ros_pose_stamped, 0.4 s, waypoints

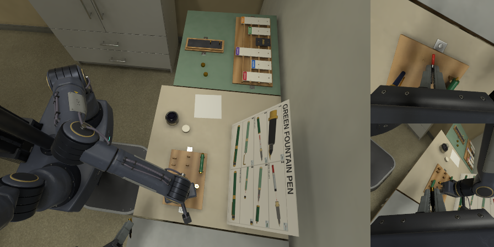R 375 -241 192, 17 78 -61, 62 40 68, 9. L 515 -116 21, 0 0 -100, -94 -34 0, 5. Base. Camera 575 -185 895, -9 40 -91, 99 14 -4
right_pose: {position: {x: 0.3750, y: -0.2409, z: 0.1921}, orientation: {x: -0.333, y: -0.833, z: -0.436, w: 0.074}}
right_gripper: {position: 0.0086}
left_pose: {position: {x: 0.5154, y: -0.1157, z: 0.0212}, orientation: {x: -0.820, y: 0.573, z: 0.001, w: 0.001}}
left_gripper: {position: 0.0053}
base: {forward: 0.0000, left: 0.0000, turn_left: 0.000}

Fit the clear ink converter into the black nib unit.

right_gripper: {position: 0.0067}
left_pose: {position: {x: 0.5156, y: -0.1147, z: 0.0442}, orientation: {x: -0.815, y: 0.580, z: -0.002, w: -0.001}}
left_gripper: {position: 0.0005}
base: {forward: 0.0000, left: -0.0002, turn_left: 0.000}
